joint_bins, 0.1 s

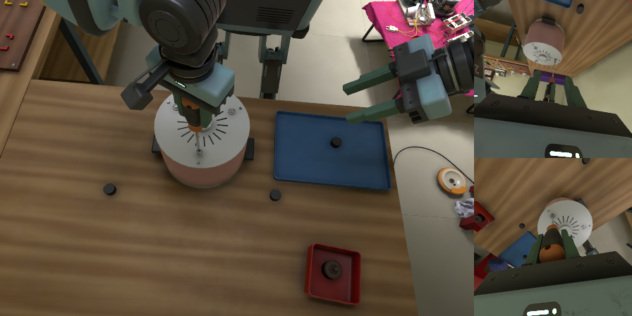R joints 140 26 -105 102 -66 83 98, 453 -88 290, 0 0 -100, -44 -90 0, 33. L joints 112 63 -73 117 123 -67 -37, 425 166 324, 1 -71 -71, 100 1 1, 46. Torso joints 446. Base. Camera 718 -31 730, -40 4 -92, -7 100 7

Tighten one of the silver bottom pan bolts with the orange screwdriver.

123 129 134 128 124 133 86 0 128 128 128 128 128 128 128 107 128 128 128 128
